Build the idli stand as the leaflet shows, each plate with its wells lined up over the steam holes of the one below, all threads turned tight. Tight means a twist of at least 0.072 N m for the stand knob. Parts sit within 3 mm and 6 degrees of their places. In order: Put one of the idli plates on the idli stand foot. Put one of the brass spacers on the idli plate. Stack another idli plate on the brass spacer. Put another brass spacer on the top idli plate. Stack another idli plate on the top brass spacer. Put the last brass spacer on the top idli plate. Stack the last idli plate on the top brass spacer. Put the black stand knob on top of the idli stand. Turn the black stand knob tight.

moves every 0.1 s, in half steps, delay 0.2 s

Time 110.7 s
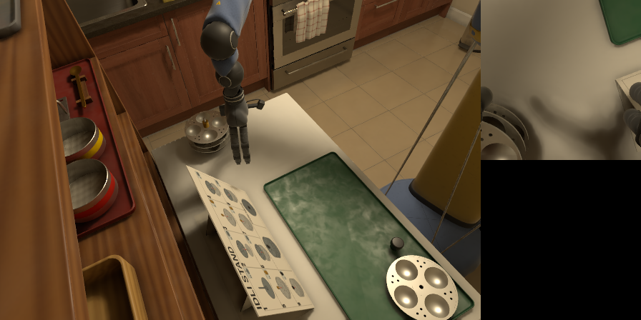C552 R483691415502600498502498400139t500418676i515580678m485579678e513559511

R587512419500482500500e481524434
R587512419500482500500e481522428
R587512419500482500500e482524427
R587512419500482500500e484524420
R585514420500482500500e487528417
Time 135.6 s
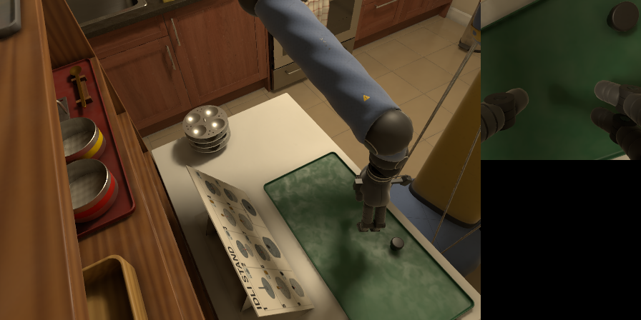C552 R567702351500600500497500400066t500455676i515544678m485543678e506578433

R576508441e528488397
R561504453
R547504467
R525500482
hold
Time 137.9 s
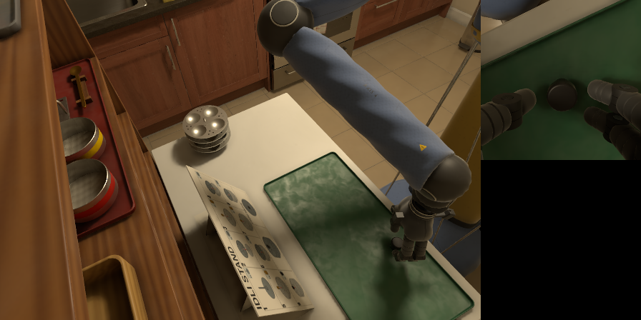C552 R587714334500600500497500400050t500463677i515536678m485535678e516587404

R503510501t500505500i500495500m500495500
R503504501t500505500i500495500m500495500
Rt500505500i500495500m500495500
Rt500505500i500495500m500495500
Rt500505500i500495500m500495500
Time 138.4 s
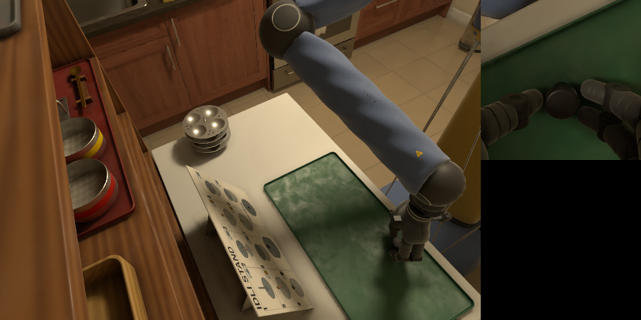C552 R587718334500600500497500400035t500471677i515529678m485528678e517588404

R502498499t500505500i500495500m500495500
Rt500499500i500499500m500495500
Rt500503499i500497499m500498499
Rt500509497i500493498m500494498
Rt500516494i500490496m500491496
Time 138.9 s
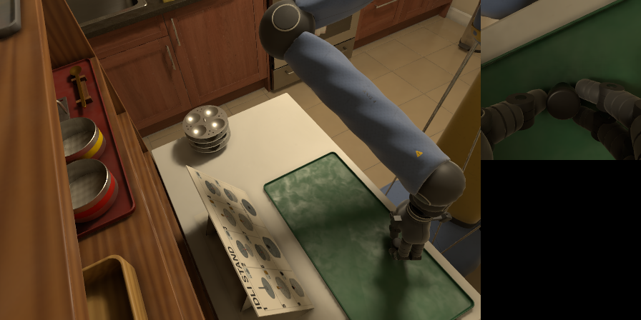C552 R587718334500600500497500400026t500475677i515524679m485523679e517588404

Rt500516494i500489496m500490496
Ri500488496m500489496
R502496499
R502490499
R502482499
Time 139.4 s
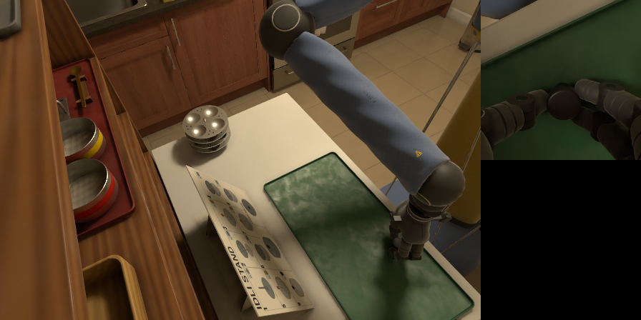C552 R587718334500600500497500400023t500477676i515523678m485522678e517588404

R503474501
R503470501
R504466500
R504466499
R504476499
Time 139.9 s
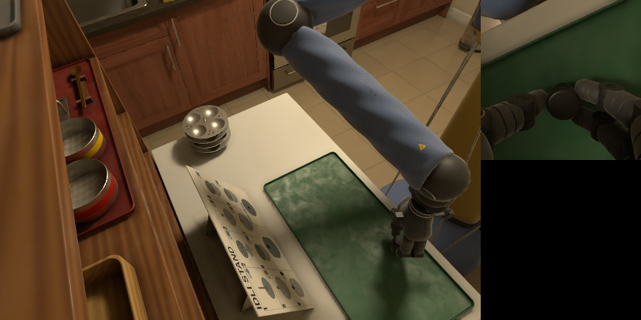C552 R587713334500600500497500400023t500477676i515523678m485522678e516586404

hold
hold
R502498499
R499498503500498500500
R488494513500492500500
R472490526500484500500e481478533
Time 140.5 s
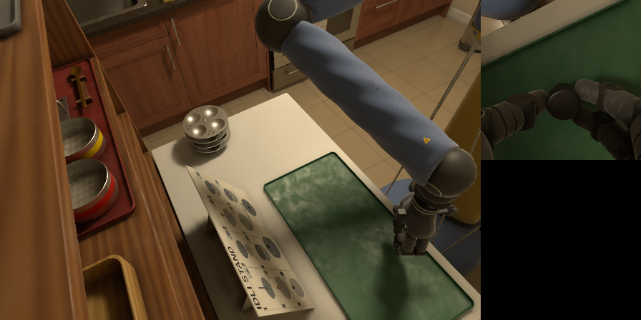C552 R587709334500600500497500400023t500477676i515523678m485522678e515583404

R453486540500476500500
R440482549500470500500
R430480557500464500500
R424480559500462500500e469458585
R425480561500460500500e471454586
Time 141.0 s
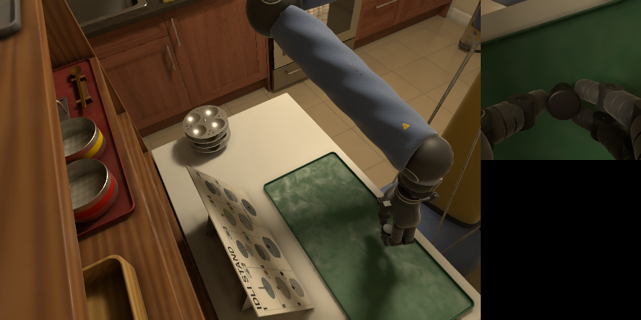C552 R578707342500600500513500401023t500477676i515523678m485522678e510578415

R425480561500460500500
R423480562501462502500
R425478561501462502500
R425478561503460501500e485462589
R423478562502460499500e490460590
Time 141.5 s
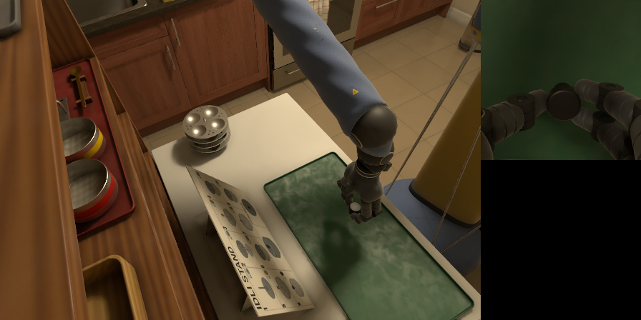C552 R558702358500600499547499412023t500477676i515523678m485522678e503567438

R424480559500462500500e495462586
R425480561501462502500e496464589
R426480563501460502500e501468585
R425478561500460500500e505468584
R425478561500462500500
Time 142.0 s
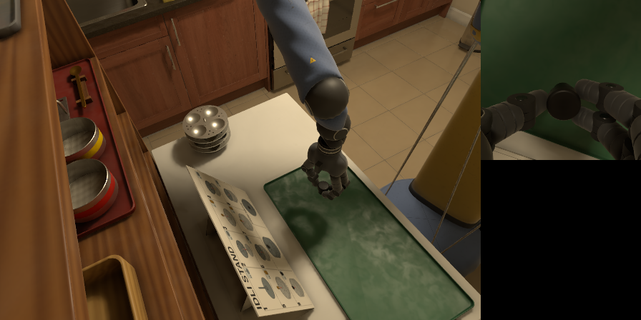C552 R538698375500600500575500434023t500477676i515523678m485522678e501557461

R423478562501462502500
R425480561501460502500
R424480559503460501500e511474567
R425480561503462501500e513476566
R424478559501462502500e515478567
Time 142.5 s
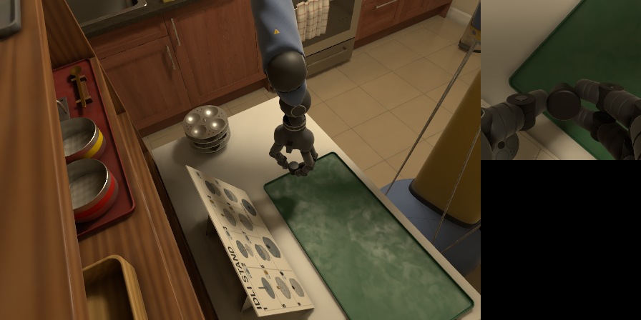C552 R517693391500600500594500465023t500477676i515523678m485522678e503550483

R426478563501460502500
R425478561501460502500e522500567
R425480561500462500500
R423480562503462501500
R424478559501460502500
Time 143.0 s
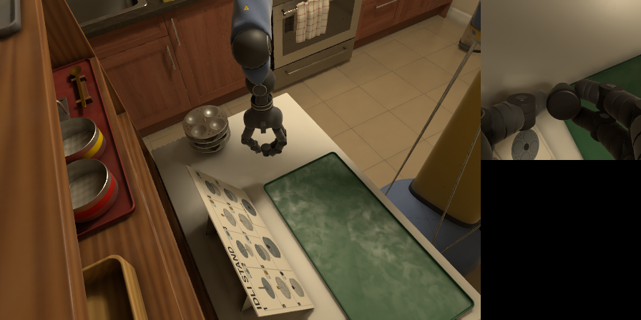C552 R497688407500600500600500500023t500477676i515523678m485522678e508545500

R426478559501460502500
R426478563501462502500
R423478562501460502500e512488525
R425478561501460502500e509486522
R424478559501462502500e507488512
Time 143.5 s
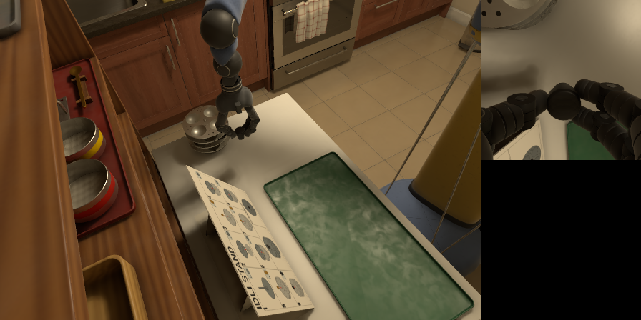C552 R477683424500600500594500535023t500477676i515523678m485522678e513544512

R425478561503462501500
R427478561503462501500e504506511
R432478557501464502500e505514513
R440482551501468502500e501510508
R451484540501474502500e498500494
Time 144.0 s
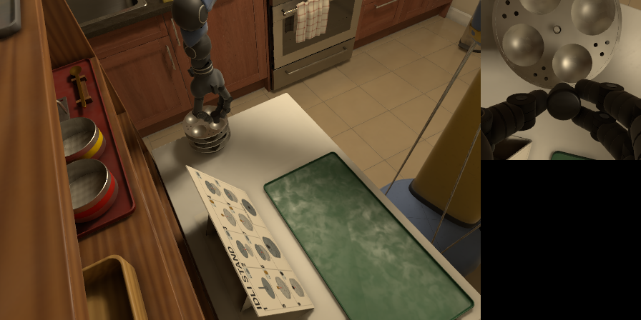C552 R456679440500600500576500565023t500477676i515523678m485522678e515541517

R464488529501474502500
R482490514501450502500
R498494505501420502500
R504496500501404502500e495490487
R504498500503402501500
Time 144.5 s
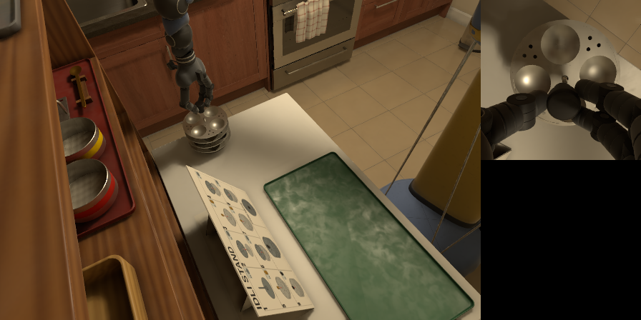C552 R444676450500600500551500586023t500477676i515523678m485522678e516541519

R502496499500402500500
R504498499500408500500
R504496499500442500500
R504494499500476500500
hold
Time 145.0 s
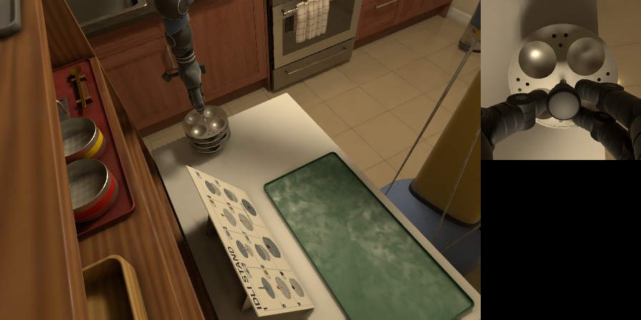C552 R444676450500600500468500595023t500477676i515523678m485522678e515538518

hold
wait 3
R504494500
hold
hold
hold
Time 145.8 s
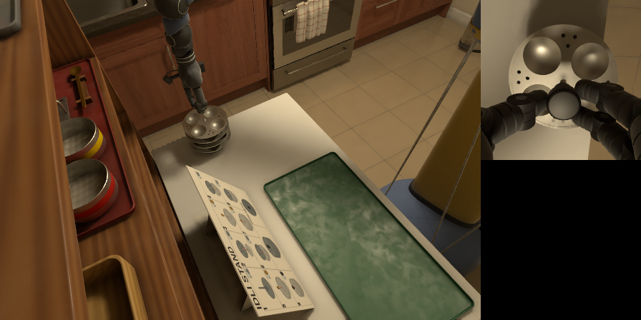C552 R444676450500600500458500591023t500477676i515523678m485522678e515538517

R504508500
R505522502e495522493
R506528504e495526493
R506526504501500502500
R504520500
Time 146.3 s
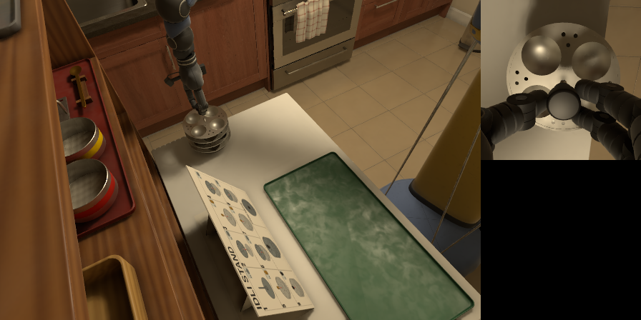C552 R445679450500600500458500591023t500477676i515523678m485522678e515539517

R504516499
R502510499
R503508501
R504508500
R504506500
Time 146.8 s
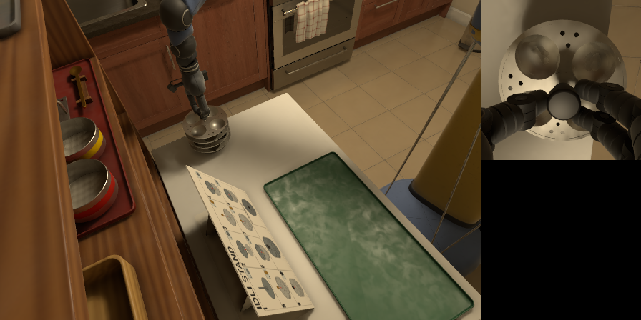C552 R445685451499600500458499591023t500477676i515523678m485522678e514542516

hold
hold
R503502501
R503506501
R504506500
R504502500
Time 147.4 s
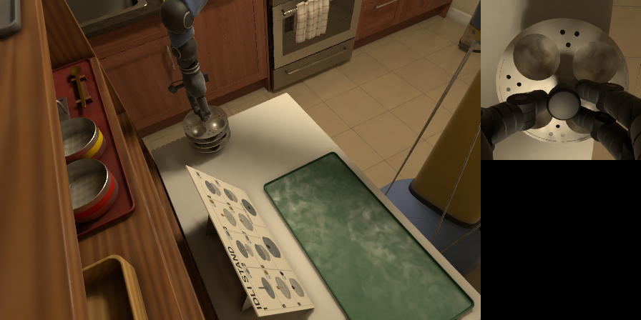C552 R445686451499600500458500591023t500477676i515523678m485522678e514543516

hold
hold
hold
R502496499499542498500
R500498500499582498500
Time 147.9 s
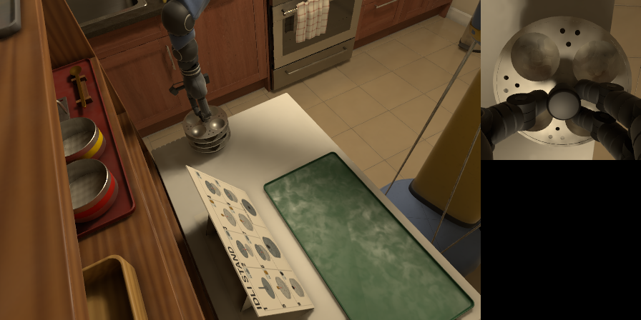C552 R445688451499600500458500591023t500477676i515523678m485522678e514544516

R500498500500602500500
R500496500501602502500e499514496
R501496502500602500500
R498496501500602500500
R499496503500602500500
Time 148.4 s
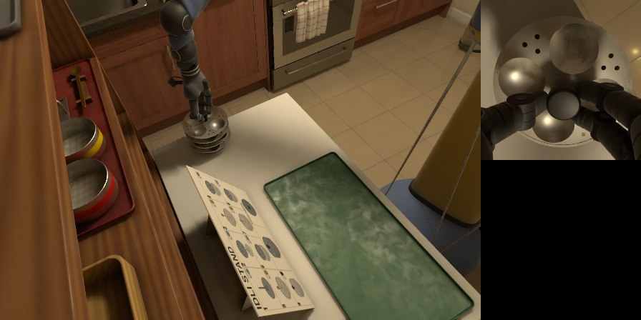C552 R445688451500600500531500595023t500477676i515523678m485522678e515547516

R500496504500602500500e499514496
R500496504501604502500
R501496504501602502500
R501496504500600500500
R502498506500602500500e498510494
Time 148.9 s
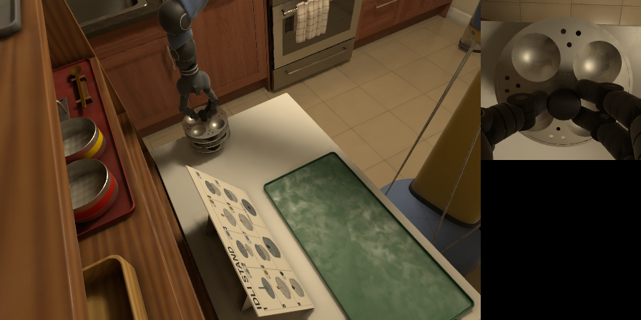C552 R444688451500600500595500532023t500477676i515523678m485522678e515550518

R504498505500604500500
R504496505500602500500
R504496505500602500500
R506496504500602500500
R506496504500602500500
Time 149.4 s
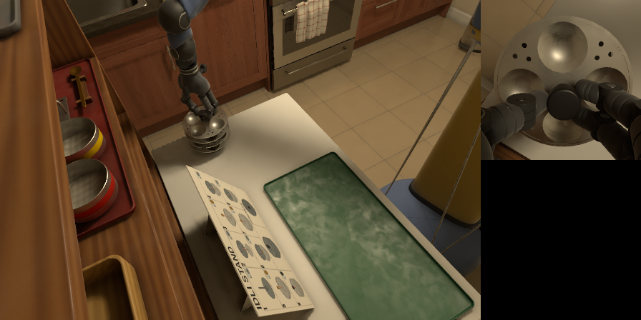C552 R444688452500600500582500443023t500477676i515523678m485522678e516553519

R506498504502600499500e497510493
R507498502502598499500
R507496502500596500500
R507496502500596500500
R507496502500598500500
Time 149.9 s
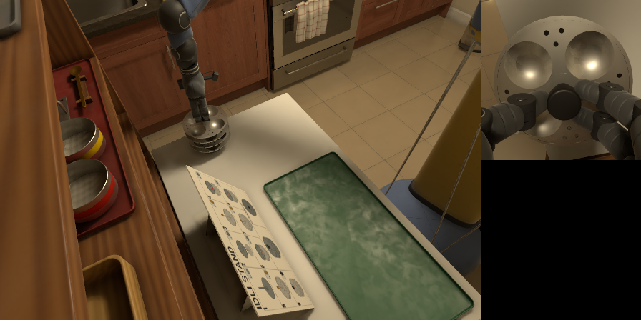C552 R445688452500600500506500400023t500477676i515523678m485522678e517555520

R508498499500598500500e498510494
R508498499500598500500e498508494
R506496498500598500500e497510493
R506496498500598500500
R506496498500598500500
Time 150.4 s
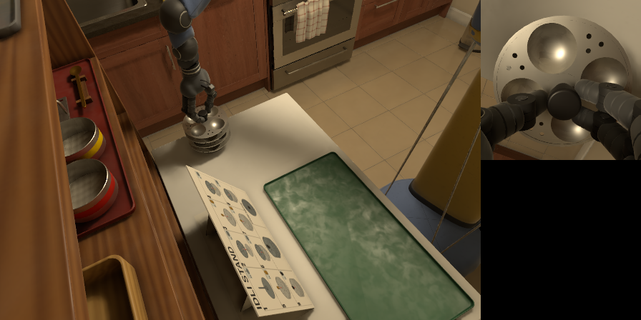C552 R445688452500600500426500432023t500477676i515523678m485522678e518557522

R505496496500598500500
R505496496500598500500e496510491
R505496496500590500500
R504496499500558500500
hold
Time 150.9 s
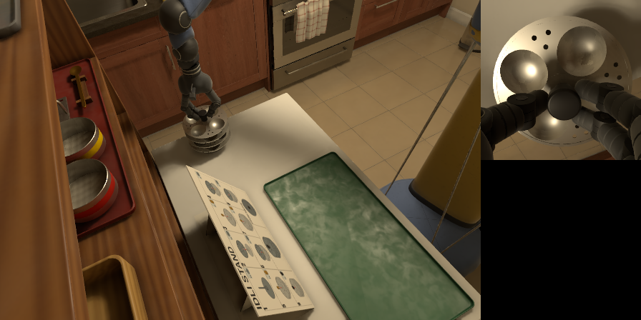C552 R446688452500600500401500515023t500477676i515523678m485522678e519560522

R504496499
R504496499
Rt500510497i500491497m500491497
Rt500503499i500497499m500497499
Rt500499500i500501500m500501500
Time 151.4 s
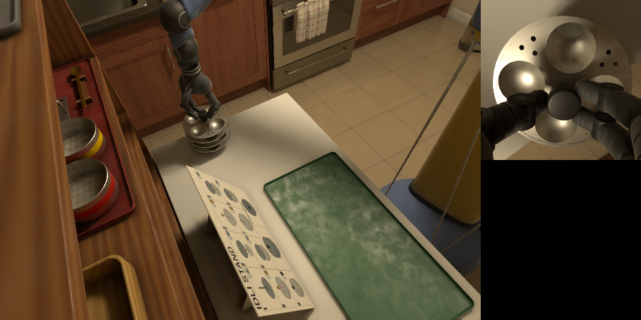C552 R446688452500600501405500531023t500477676i515523678m485522678e519560522

Rt500498500i500502500m500502500
R504496499500492500500t500497500i500503500m500503500
R504496500500458500500t500496500i500504500m500504500
R503496501500422500500t500493500i500507500m500508500
R503496503500404500500t500494500i500505500m500508500e495492493
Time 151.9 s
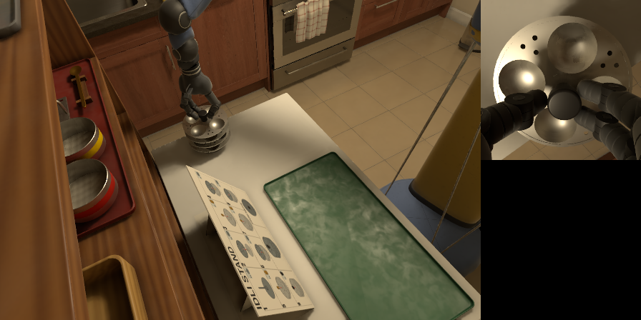C552 R446688452500600500403500526029t500474676i515526678m485525678e519560522

R501496504500402500500m500505500
R501494504500400500500t500498500m500501500
R501496504500400500500
R501496502500400500500
R500496500500402500500e493492488
